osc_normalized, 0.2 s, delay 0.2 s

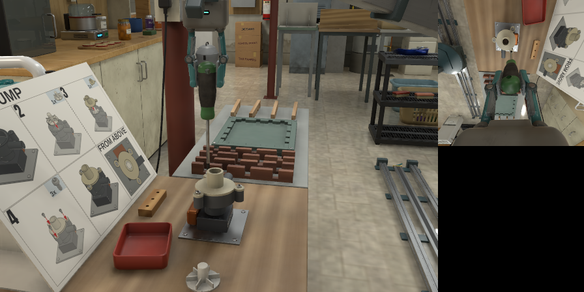R 849 344 269, 0 0 -100, 99 11 0, 32. Base. Camera 678 1035 407, 20 -92 -35, -98 -21 0

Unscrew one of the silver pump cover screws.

[-0.002, -0.004, 0.003, -0.002, 0.011, 0.687, 1.00, 0.000, 0.000, 0.000]
